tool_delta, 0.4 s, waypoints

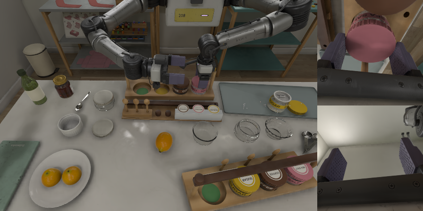R 79 399 538, 99 0 -12, 12 0 99, 94. L 197 560 677, 0 100 -1, 1 1 100, 78. Base. Camera 646, 0 74 68, 100 1 0

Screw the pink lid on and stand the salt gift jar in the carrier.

R500500500 L500500500500500500512 B500500500
